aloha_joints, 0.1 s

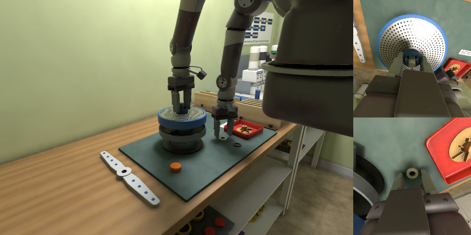R joints -7 53 41 79 1 7 36, 414 -145 902, 1 0 -100, -50 -86 -1, 48. L joints -22 50 26 64 0 40 22, 509 5 1034, 0 1 -100, -1 -100 -1, 47. Torso joints 917. Base. Camera -6 497 1266, 69 -62 -36, -68 -74 -3
[-0.392, 0.879, 0.450, 1.122, -0.008, 0.694, 0.391, 0.50, -0.122, 0.926, 0.707, 1.379, 0.016, 0.120, 0.636, 0.51, 0.917, 0.000, 0.000, 0.000]

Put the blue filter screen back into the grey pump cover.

[-0.393, 0.892, 0.452, 1.114, -0.008, 0.686, 0.392, 0.40, -0.122, 0.926, 0.707, 1.379, 0.016, 0.119, 0.636, 0.51, 0.917, 0.000, 0.000, 0.000]
